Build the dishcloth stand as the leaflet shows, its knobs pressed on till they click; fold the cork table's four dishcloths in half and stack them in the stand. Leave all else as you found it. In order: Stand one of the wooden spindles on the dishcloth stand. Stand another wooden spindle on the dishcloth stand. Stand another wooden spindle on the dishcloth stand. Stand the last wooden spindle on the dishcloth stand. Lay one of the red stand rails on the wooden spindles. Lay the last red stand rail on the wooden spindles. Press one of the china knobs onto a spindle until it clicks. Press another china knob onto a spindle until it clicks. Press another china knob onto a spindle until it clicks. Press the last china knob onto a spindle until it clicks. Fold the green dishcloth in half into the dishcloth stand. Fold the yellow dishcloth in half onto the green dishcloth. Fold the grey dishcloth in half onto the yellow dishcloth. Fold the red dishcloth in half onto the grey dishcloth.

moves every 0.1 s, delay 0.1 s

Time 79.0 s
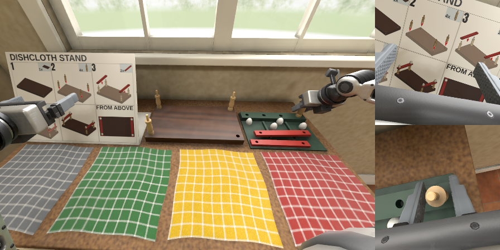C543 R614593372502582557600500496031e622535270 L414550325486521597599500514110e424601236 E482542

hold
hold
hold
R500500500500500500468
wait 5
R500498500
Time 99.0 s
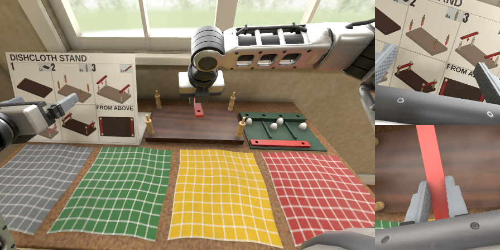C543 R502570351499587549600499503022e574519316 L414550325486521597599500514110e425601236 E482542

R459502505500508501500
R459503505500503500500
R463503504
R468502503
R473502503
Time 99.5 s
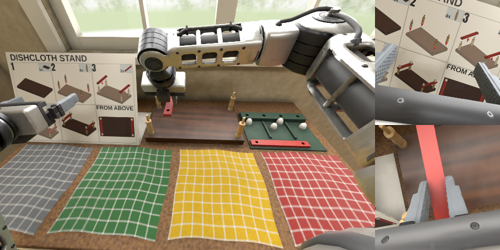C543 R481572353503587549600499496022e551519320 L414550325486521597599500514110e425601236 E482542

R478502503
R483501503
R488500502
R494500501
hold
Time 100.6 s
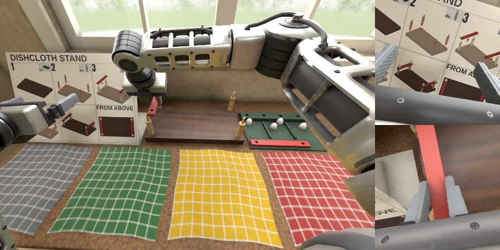C543 R470573354502587549600500496022e540520319 L414550325486521597599500514110e425601236 E482542

R489500501
R492502501501500501500
R494503500
R497503500
R499503500
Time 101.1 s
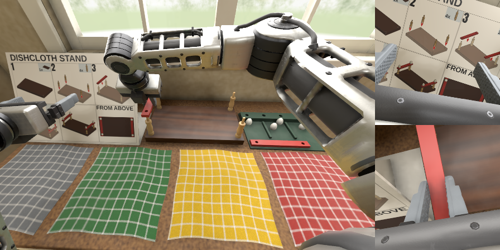C543 R466574355501587550600501496022e537521319 L414550325486521597599500514110e425601236 E482542

R500502500
hold
hold
R500501500
R499502500
R499503500
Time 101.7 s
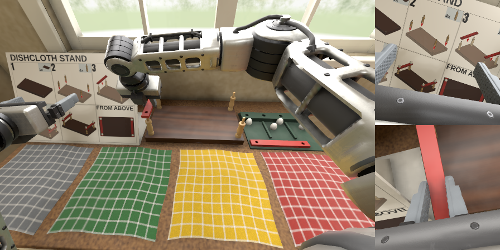C543 R466575355501587550600501496022e537521319 L414550325486521597599500514110e425601236 E482542

R500503500
R500502500
R500502500
R500503500
R500503500
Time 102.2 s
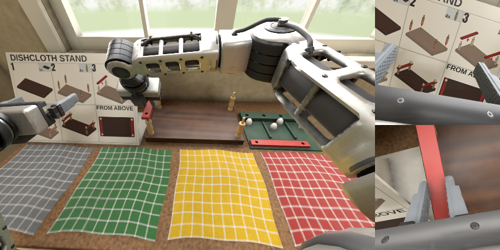C543 R466576355501587550600501496022e537522319 L414550325486521597599500514110e425601236 E482542

hold
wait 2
R500501500
R500503500
R500505500
R500505500
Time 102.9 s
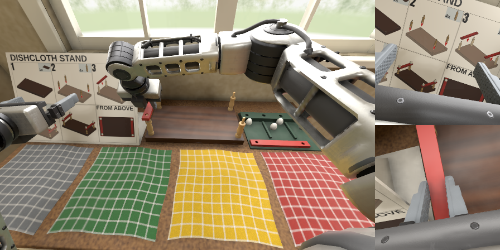C543 R466577355501587550600501496022e536523319 L414550325486521597599500514110e425601236 E482542

R500505500
R500505500
R500505500
R500504500
R500504500
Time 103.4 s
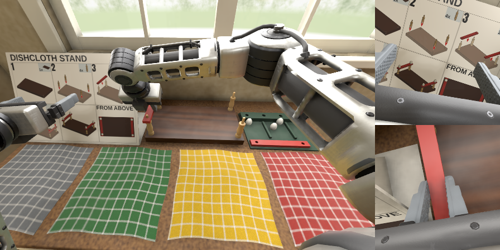C543 R466580355501587550600501496022e536524319 L414550325486521597599500514110e425601236 E482542

hold
R500502499
R500503500
hold
hold
R500502500499500500510
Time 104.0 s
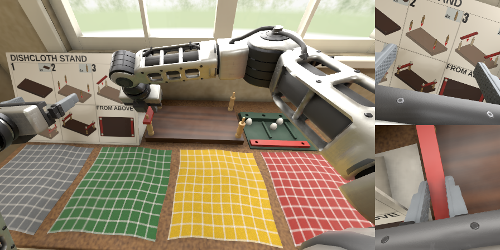C543 R466581355501587550600501496022e536525319 L414550325486521597599500514110e425601236 E482542

R500502500499500500508
R500501500
hold
R500499500
hold
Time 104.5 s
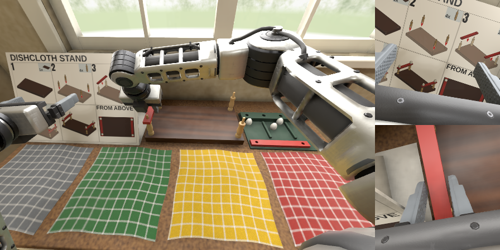C543 R466581355501587549600501496030e536525319 L414550325486521597599500514110e425601236 E482542

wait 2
R500495497
R500490494
R500484491
R500480489e500486498
R499482490
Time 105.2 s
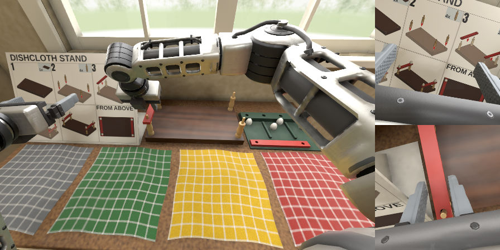C543 R466575351501587549600501496030e537521319 L414550325486521597599500514110e425601236 E482542

R499488492
R500494496
R500498499
hold
hold
R505500499
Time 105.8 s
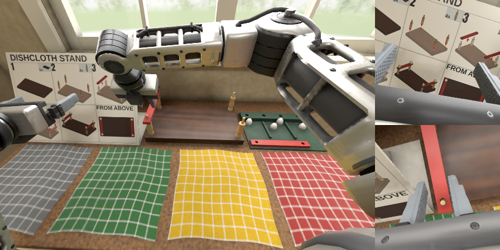C543 R466571349501587549600501496030e537519318 L414550325486521597599500514110e425601236 E482542

R511499499
R518498499501500499500
R524498498501500499503
R530498497500499500500
R535498497499497500500
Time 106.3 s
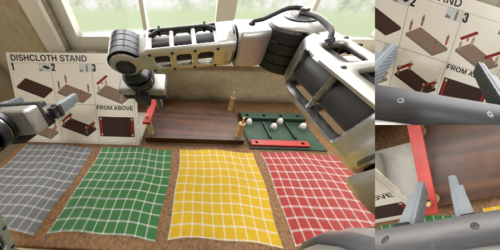C543 R475570348502586550600500496033e548518320 L414550325486521597599500514110e425601236 E482542

R541499496499493499500e546496497
R546499496499491499500
R548500496498490499500
R548500496498489499500
R548500496498489499500
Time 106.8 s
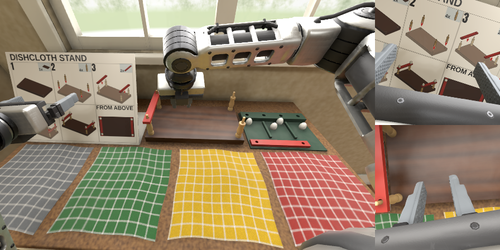C543 R499570346495587548599499512033e577519315 L414550325487521597599500514110e424601236 E482542

R548500496498490500500
R548500497498490500500e552508469
R549500497498490499500e548508465
R548500496498490499500
R548501496499489499500
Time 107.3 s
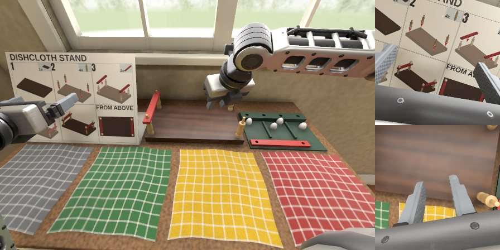C543 R523569344487589544595499530033e600523301 L414550325487521597599500514110e425601236 E482542

R548501496499489499500
R546501495498489499500
R540503495499487500500
R533506496500484501500
R530508495501483501500
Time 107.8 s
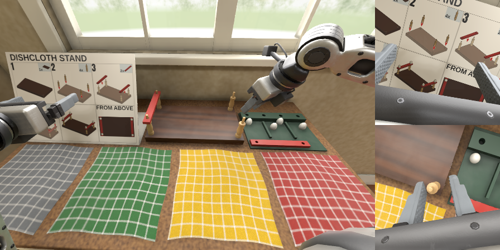C543 R550571341476590538585500553033e620533275 L414550325486521597599500514110e425601236 E482542

R530508495501483500500
R530507495501483500500
R529507495500483501500
R529508494500483501500e503508482
R529508494501482500500e502509486
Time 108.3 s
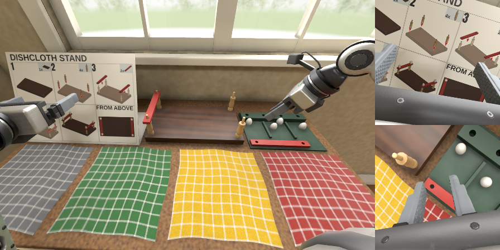C543 R567575339463589529563501577033e624537261 L414550325486521597599500514110e425601236 E482542

R530508495501482500500
R530508494501483501500
R530508494501483501500
R530508494501483501500
R530508494501483500500
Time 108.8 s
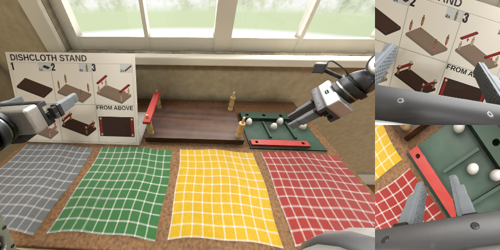C543 R583579335454587517535500594033e625539256 L414550325486521597599500514110e425601236 E482542

R528509494501483500500
R517514496500486500500
R506520498500489500500
R498523499500492500500
R494523499500495500500
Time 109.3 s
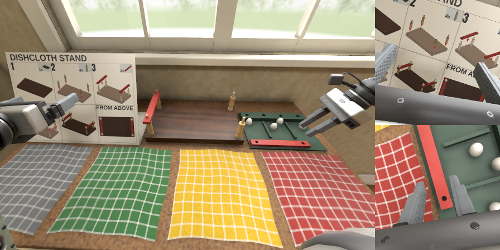C543 R593587333450587504509500600033e624538259 L414550325486521597599500514110e425601236 E482542

R493518500500497500500
R494512500500498500500
R497506500
hold
hold
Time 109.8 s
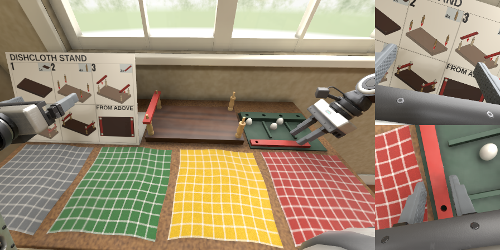C543 R590594333450587502504500600033e624538260 L414550325486521597599500514110e425601236 E482542

R500502500
R499503500
R497504500
R496506500
R496507500
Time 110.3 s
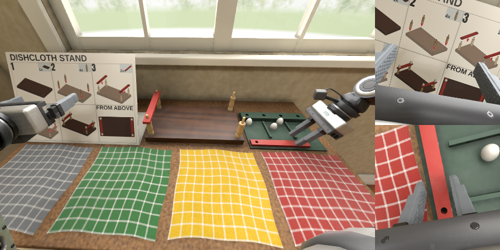C543 R589596333450587502504500600033e624537261 L414550325486521597599500514110e425601236 E482542

R496508500
R496508500
R496506500
R497504501
R498503500
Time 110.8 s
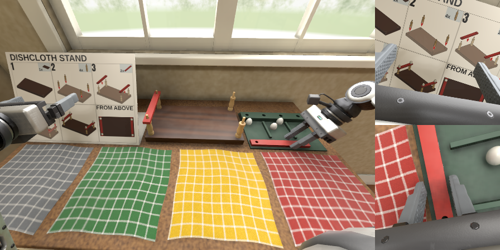C543 R587600333450587502504500600033e624537262 L414550325486521597599500514110e425601236 E482542

R499502500
hold
hold
R500500500500499500466
hold
hold
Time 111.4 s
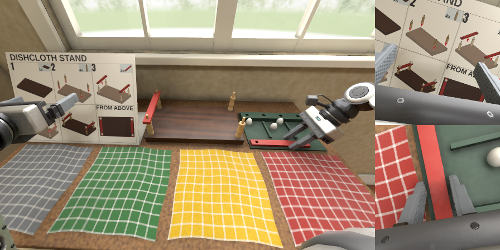C543 R586600333450587502503500600023e624537262 L414550325486521597599500514110e425601236 E482542

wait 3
R501499500
R500497500
R500494500
R500493500
R500492500
